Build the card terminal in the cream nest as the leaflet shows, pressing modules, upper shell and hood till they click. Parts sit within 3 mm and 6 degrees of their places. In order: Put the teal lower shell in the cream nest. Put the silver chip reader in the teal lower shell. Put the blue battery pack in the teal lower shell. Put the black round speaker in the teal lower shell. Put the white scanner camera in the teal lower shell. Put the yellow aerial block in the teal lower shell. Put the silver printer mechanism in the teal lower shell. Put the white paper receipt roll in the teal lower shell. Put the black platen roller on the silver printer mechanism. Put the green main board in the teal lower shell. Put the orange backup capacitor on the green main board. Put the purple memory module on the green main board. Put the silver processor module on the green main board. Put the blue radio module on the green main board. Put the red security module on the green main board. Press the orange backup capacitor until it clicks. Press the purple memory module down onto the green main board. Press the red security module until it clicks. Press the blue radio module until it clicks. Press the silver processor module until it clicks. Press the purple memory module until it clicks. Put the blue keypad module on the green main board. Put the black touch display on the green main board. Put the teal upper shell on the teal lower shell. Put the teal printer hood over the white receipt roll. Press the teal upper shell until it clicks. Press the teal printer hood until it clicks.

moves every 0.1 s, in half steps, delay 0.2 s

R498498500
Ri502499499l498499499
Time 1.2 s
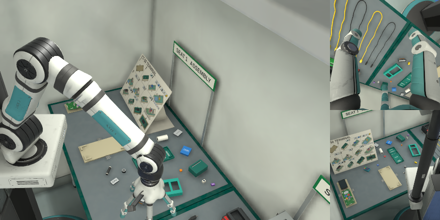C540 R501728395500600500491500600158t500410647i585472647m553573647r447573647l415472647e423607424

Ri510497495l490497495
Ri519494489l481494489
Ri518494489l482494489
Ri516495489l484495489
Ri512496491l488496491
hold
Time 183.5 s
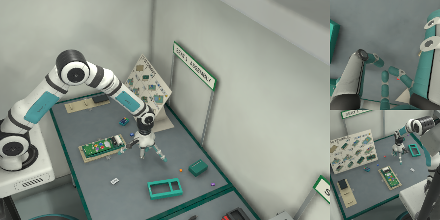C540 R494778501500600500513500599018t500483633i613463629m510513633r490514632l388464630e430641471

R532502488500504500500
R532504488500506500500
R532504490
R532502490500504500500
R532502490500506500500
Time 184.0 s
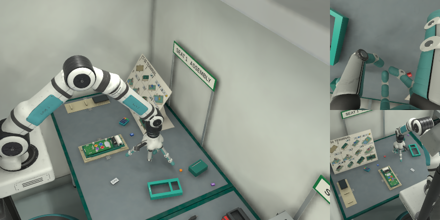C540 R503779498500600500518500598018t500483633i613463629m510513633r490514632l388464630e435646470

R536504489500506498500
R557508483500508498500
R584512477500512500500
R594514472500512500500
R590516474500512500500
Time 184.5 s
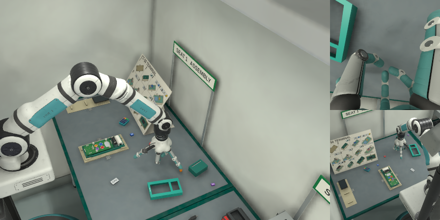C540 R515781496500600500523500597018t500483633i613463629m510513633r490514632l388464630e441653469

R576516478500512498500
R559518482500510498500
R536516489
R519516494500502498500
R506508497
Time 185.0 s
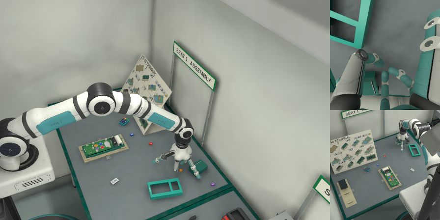C540 R538786490499600500534500594018t500483633i613463629m510513633r490514632l388464630e453672466

hold
hold
hold
hold
hold
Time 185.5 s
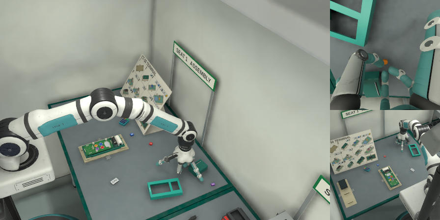C540 R540788489500600500535500594018t500483633i613463629m510513633r490514632l388464630e454676466

R498498500
R498498502
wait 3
R498510498502500500500
R499522496
R501522496
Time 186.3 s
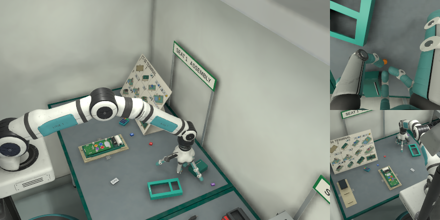C540 R540788489500600500535500594018t500483633i613463629m510513633r490514632l388464630e454676466

R500512498
R498504500
hold
hold
hold
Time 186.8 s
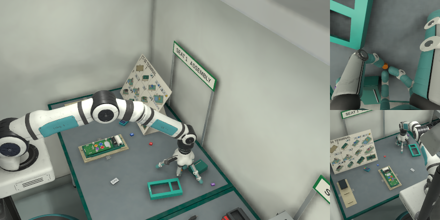C540 R540793489500600501535499594018t500483633i613463629m510513633r490514632l388464630e455678466

Rt500504500m498497500r502497500l499500499
Rt500505500m497496500r502496500
Rt500505500m497496500r503496500
Rt500505500m497496500r503496500
Rt500500499m499499499r503496500
Rt500500499r503496500
Rt500502499i499500501m498498498r501499499
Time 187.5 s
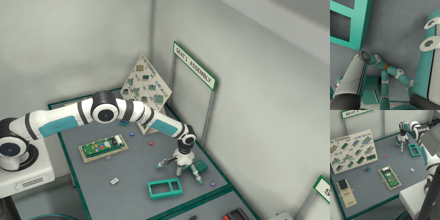C540 R540793489500600501535499594009t500488633i613463629m507510634r493510633l390464631e455678466

R498500498t500504498i496501504m497497498r501500498l500500499
Ri494502505r501500498l502501501
Ri494502505r501499498l503501502
Ri495501504l501500501
Ri494502504l499500499
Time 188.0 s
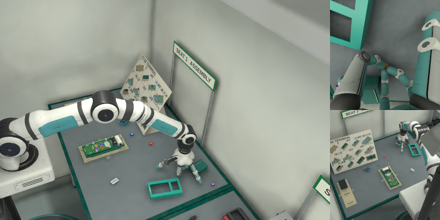C540 R540793489500600501535499594007t500488633i612464630m507510633r493508632l391465633e455678466

hold
Ri495502503l499500499
Ri497501502m498496497l503501502
hold
hold
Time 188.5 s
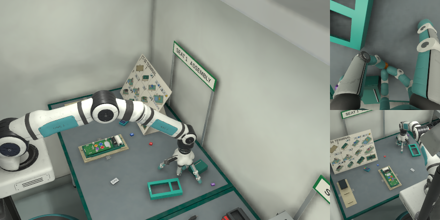C540 R540793489500600501535499594007t500488633i601467638m507510633r493508632l394466635e455678466

R498498500l504501502
R498494500
R500488498
R496472499500502500500
R492454501
R473444507500508500500
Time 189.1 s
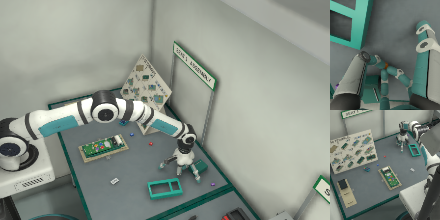C540 R540792489500600501535499594007t500488633i600468639m507510633r493508632l400468639e455678466

R444440513500516500500
R418448522500524500500
R404466526500528500500
R398484527500530502500
R395494529500532502500
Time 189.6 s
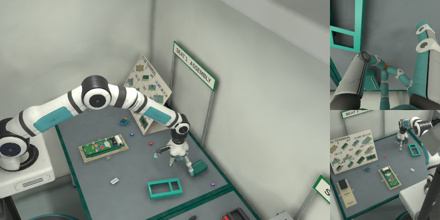C540 R529778492500600501546499589007t500488633i600468639m507510633r493508632l400468639e447660467

R396498527500532502500
R396498527500532502500
R396498527500532500500
R396500527500530500500
R398500527502530502500
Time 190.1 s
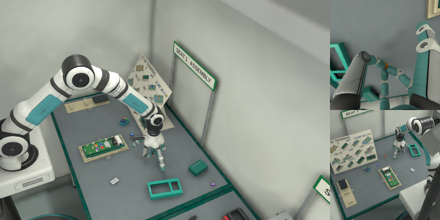C540 R501776499500600500570500571007t500488633i600468639m507510633r493508632l400468639e432643470

R398498527502532502500
R396498527500532502500
R396498527500530502500t500503499m498495497
R398498527500530500500
R398498525500532500500
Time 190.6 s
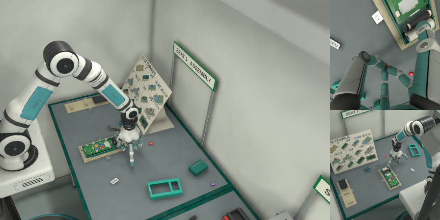C540 R472777507500600500588500547007t500488633i600468639m507510633r493508632l400468639e418633473

R398500525502532502500
R400502525502530502500
R408504522500528502500
R423508518500524500500
R446514513502518500500
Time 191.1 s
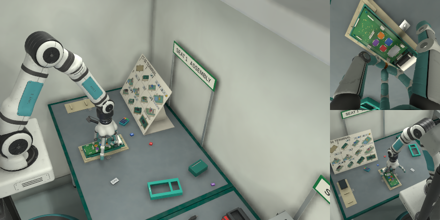C540 R443777515500600500598500519007t500488634i600468639m508509633r493508632l400468639e405628477

R467516506502510502500
R486512502
R494504499
Ri501500499m498497497l499500500
hold
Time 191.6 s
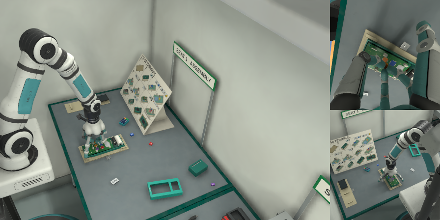C540 R430781518500600500600500505007t500488634i600468639m508509633r493508632l400468639e401628480

hold
hold
hold
R501498496
hold
Rt500504497i501499500m498497498r501500500l499499499
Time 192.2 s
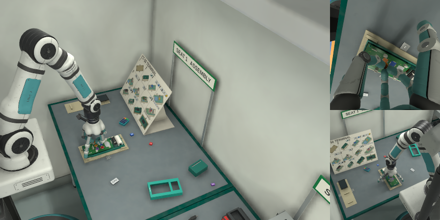C540 R430781518500600500600500506007t500488634i601468638m508509633r493508632l399468639e401628480

R500500498
hold
hold
R500502498500502498500
R499508496502502498500
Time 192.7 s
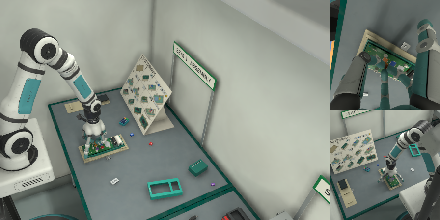C540 R430781518500600500600500506007t500488634i602467638m508509633r493508632l399467638e401628480

R499512496
R498512498
R500512498
R500512498
R498508498
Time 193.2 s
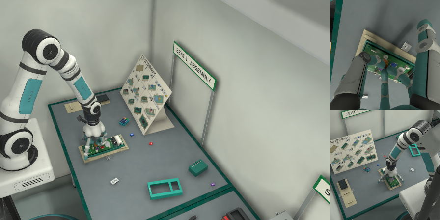C540 R430783518500600501600500505007t500488634i602467638m508509633r493508632l398467638e402629482

R498504498
Rt500502498m497497497
R500500498
hold
hold
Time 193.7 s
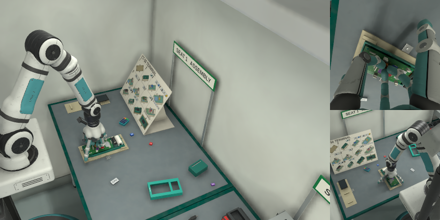C540 R430786518500600501600500505006t500489633i602467638m508509633r494508632l398467638e404630484

Rt500502499m498498498
Rt500501500m499499500
Rt500499500m500501500r500501500
Rr499501500
Rt500498500m501501500
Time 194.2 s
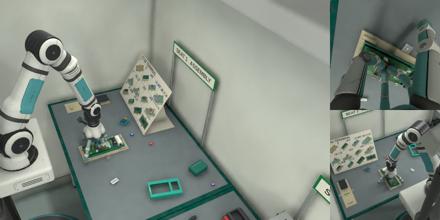C540 R430786518500600501600500505006t500489633i602467638m508509633r493508632l398467638e404630484

Rt500497500i505498496m501502500r498503501l495498496
Ri508498494l492498494
Ri508498494r499503501l492498494
Ri506498495l494498496
Rl496499497
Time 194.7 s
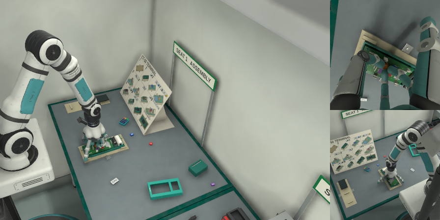C540 R430786518500600501600500505011t500486633i605465635m509511633r492510632l395465635e404630484

R498496498t500500499i502499498m500500499
R498486498i502500498l499500499
R503474494500504500500
R521466479500516500500i501500499
R543466461500530500500l498499498
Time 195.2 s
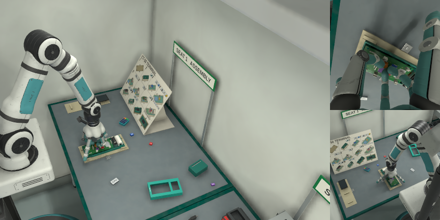C540 R430784518500600501600499504013t500485632i612464630m509511632r492512633l388464630e403630483

R566476446500546500500
R579488436500556500500
R586496431500558500500l499500499
R586500431498558500500
R584502430498558500500
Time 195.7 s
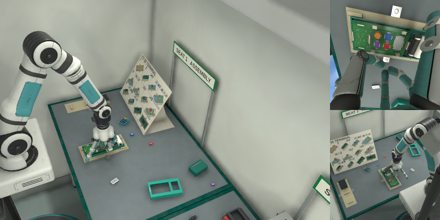C540 R444778507500600501596500472013t500485632i613464629m509511632r492512633l387463629e406627473

R580502432498556500500
R570502441498550498500l498499498
R557502451498540498500
R539500467500528498500
R523500479500518498500l500500499
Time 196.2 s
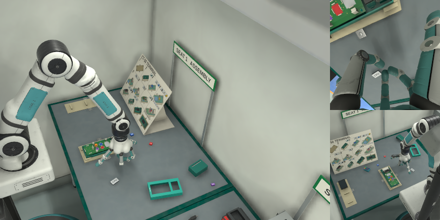C540 R468779488500600500565500424013t500485632i613464629m509511632r492512633l388464630e417630466

R511500489
R503498496500502500500
R500498498
Rl500500501
B501500500
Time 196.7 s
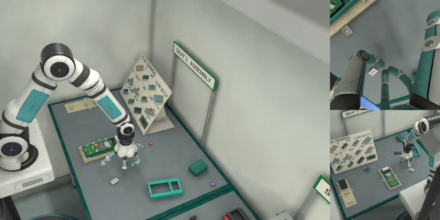C540 R473779485500600500556500417013t500485632i613464629m509511632r492512633l388464629e420631463

Rl500500501 B506504500
B515511500
B525518500
Rl499500499 B535525500
B542530500
